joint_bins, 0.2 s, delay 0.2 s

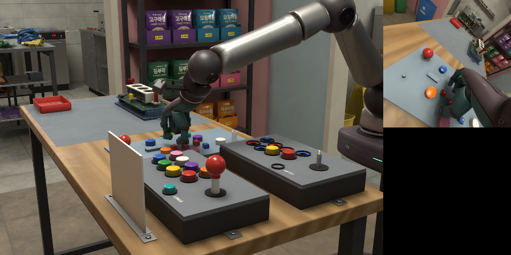R joints -11 46 -15 64 -28 67 92, 676 -78 17, 0 0 -100, 17 -98 0, 19, tips 17 23 106, 17 70 107, 7 43 74, -10 41 66, -22 39 59. Torso joints 506. Camera 1038 922 363, -36 -89 -28, -92 38 -1

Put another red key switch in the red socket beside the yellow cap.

128 129 128 128 128 127 129 21 128 125 128 128 127 127 128 128 127 128 128 128 128 128 128 128
